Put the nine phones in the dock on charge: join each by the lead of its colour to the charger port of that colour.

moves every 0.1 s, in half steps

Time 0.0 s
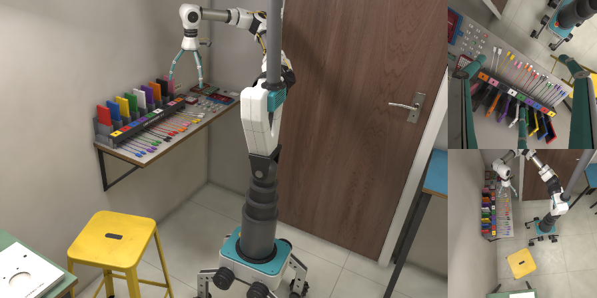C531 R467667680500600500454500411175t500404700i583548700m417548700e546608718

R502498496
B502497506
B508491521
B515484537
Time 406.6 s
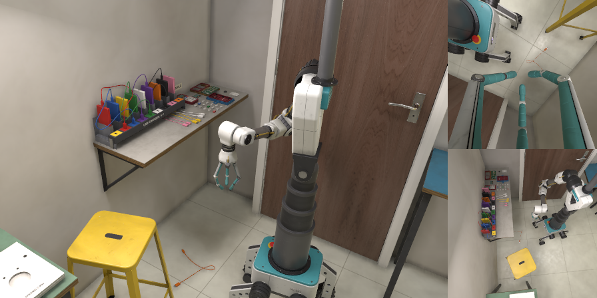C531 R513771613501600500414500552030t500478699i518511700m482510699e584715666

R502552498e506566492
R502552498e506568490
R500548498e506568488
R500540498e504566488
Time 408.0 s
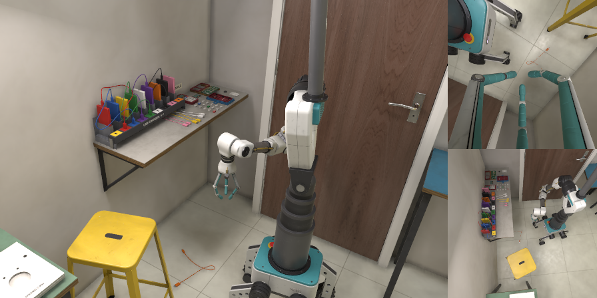C531 R513784613501600500414500552030t500478699i518511700m482510699e586735661

R502518498e508526488
R504530496e510542484
R502542496e508554484
R502552498e508562482
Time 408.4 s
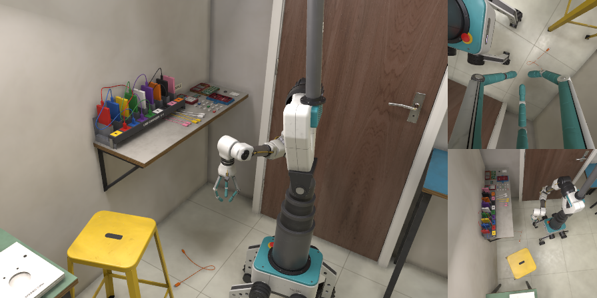C531 R513789612501600500414500552030t500478699i518511700m482510699e587740659

R502562498500500498500e510566482
R502566498e510564484
R502560498e508562488
R502556498e506560490
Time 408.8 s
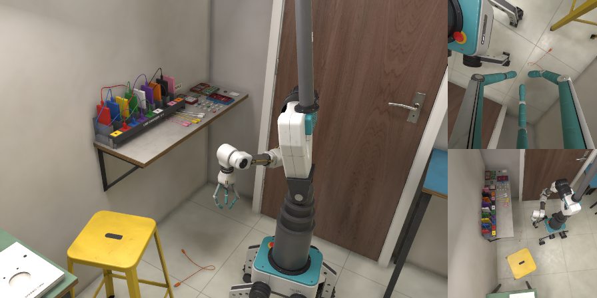C531 R514800612502600500414502552030t500478699i518511700m482510699e589751656

R502552498e506560490
R502550498e504560490
R502552498e504560490
R502554498e504560492
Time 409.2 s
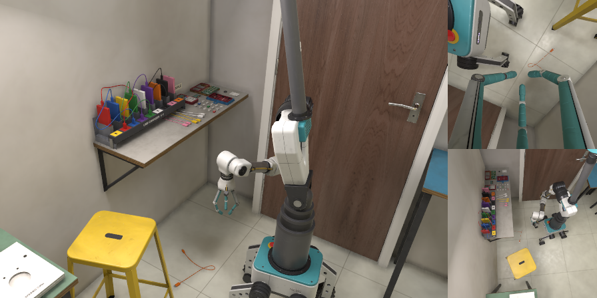C531 R514809612502600500414501552030t500478699i518511700m482510699e589762654

R502552498e504560492
R502552498e504560490
R502550498e502560490
R502552498e502560490
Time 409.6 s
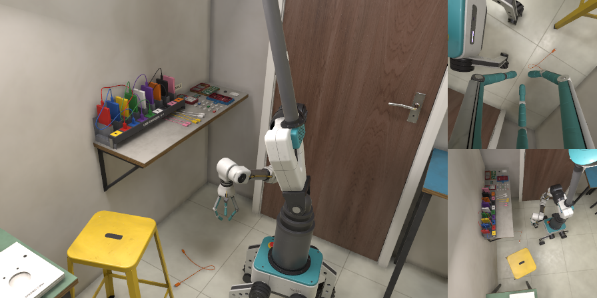C531 R514818612502600500414501551030t500478699i518511700m482510699e590772652

R502552498e502560492
R500554500e500560494
R500556500e500558498
R500554500e498556500
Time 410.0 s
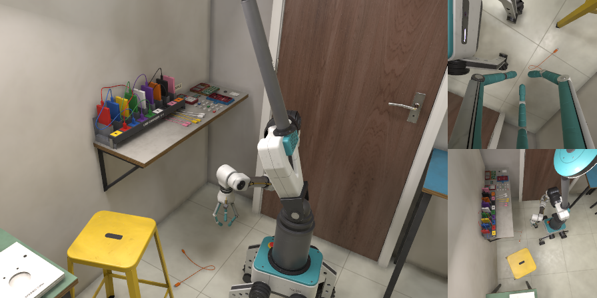C531 R514826612502600500414502552030t500478699i518511700m482510699e590782651

R500552498500500500500e496554502
R500550498e496554502
R500552498e500554500
R500552500e502554494
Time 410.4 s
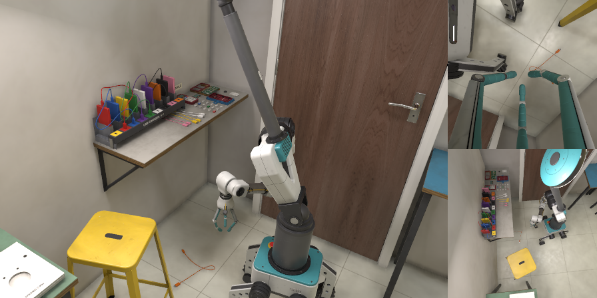C531 R514837612502600500414502551030t500478699i518511700m482510699e590791651

R498548500e504554488
R498540500502500502500e504554480
R496532500e505550476
R498520500e507536474
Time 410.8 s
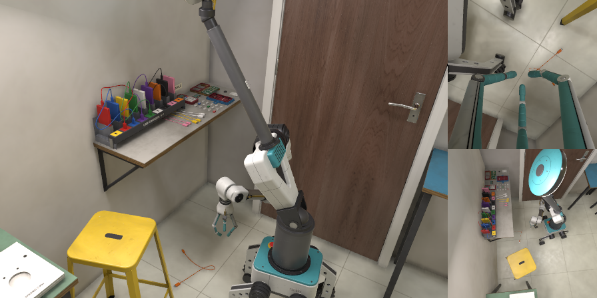C531 R514844612501600500414501551030t500478699i518511700m482510699e591800648

R498508500e504520480
R500502500500500502500
R500500498
hold
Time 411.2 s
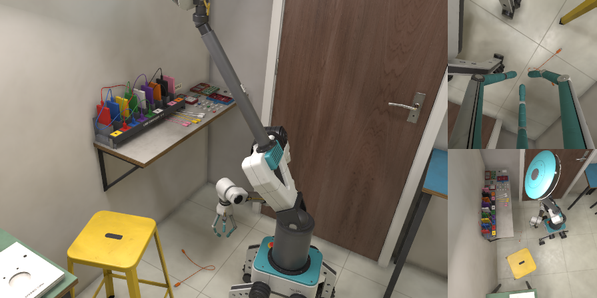C531 R513845613500600500414500552030t500478699i518511700m482510699e592803646

hold
R469492471496496506500t500503500i497498500m503499500e430498578
R461492463494494504500t500505500i496497500m504498500e364482655
R476500483498498496500i496497500e321448712
